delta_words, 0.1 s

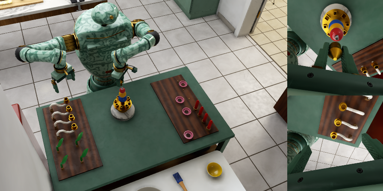R -388 1208 1035, -1 100 -1, -61 -1 -79, 110. L -83 1236 1082, -1 100 0, -43 0 -90, 26. Base. Camera 1509, 3 78 63, 100 -4 0

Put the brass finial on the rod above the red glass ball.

R right 0 L near 1 tipaway 0 close 26 B500500500
